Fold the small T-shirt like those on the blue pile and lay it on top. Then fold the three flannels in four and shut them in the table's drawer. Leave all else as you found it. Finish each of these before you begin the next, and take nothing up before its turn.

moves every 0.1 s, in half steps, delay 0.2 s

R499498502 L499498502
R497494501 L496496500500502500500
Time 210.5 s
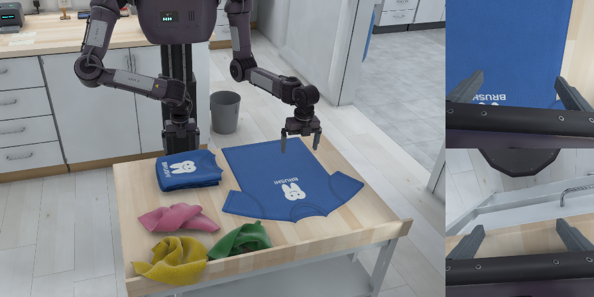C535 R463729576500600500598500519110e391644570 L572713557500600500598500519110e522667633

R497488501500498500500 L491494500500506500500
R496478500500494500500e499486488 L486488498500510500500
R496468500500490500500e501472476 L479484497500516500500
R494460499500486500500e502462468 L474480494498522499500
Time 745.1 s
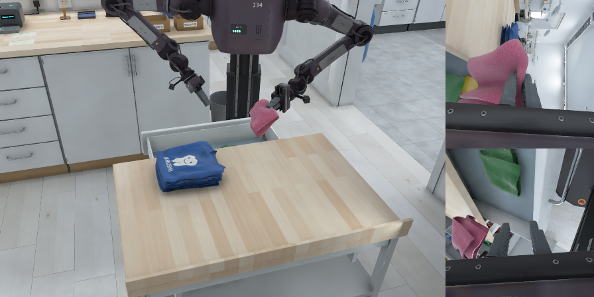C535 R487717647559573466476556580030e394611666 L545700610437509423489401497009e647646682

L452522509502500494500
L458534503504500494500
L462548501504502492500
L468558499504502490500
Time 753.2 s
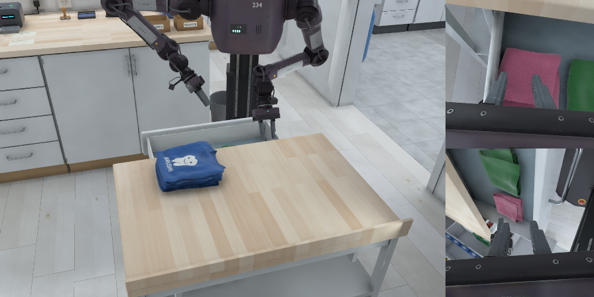C535 R487717647559573466476556580030e394611666 L552742622512583446404495471037e608675696

L494454502500500514500
L496452502500502514500
L494456504502502514500
L496468502502500512500
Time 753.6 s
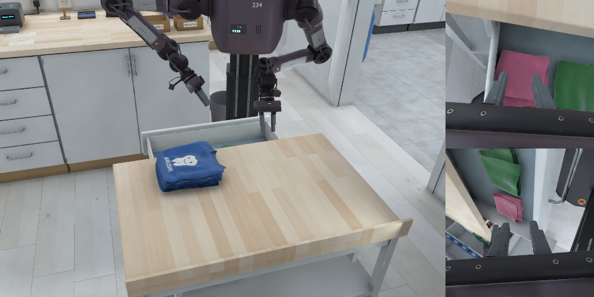C535 R487717647559573466476556580030e394611666 L551732622503584446405485472037e613672698

L498478500500500508500
L500488502500500504500
hold
hold
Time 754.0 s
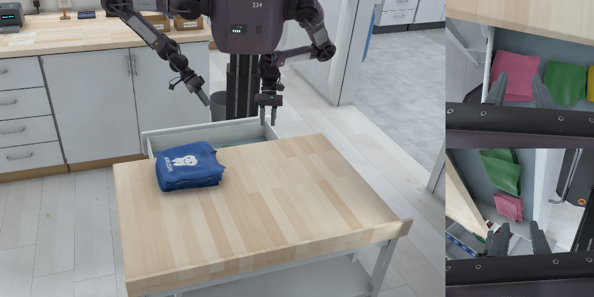C535 R487717647559573466476556580030e394611666 L550727623497585447406480472037e616670698

hold
R506504494500502502470
R510508484502502504500
R515516472506504508500
R519522464508506512500
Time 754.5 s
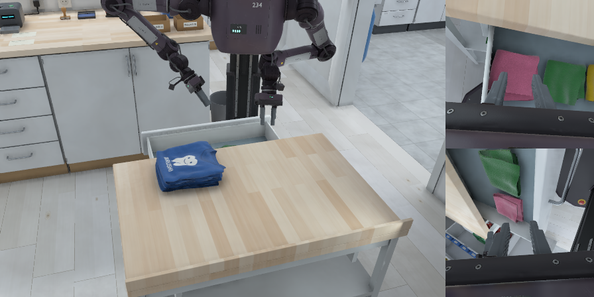C535 R488718646558574466477555580030e394613667 L550727623497585447406480472037e616670698

R523528457508506516500
R525532455510506518500
R523532457510508518500
R521530461510508516500
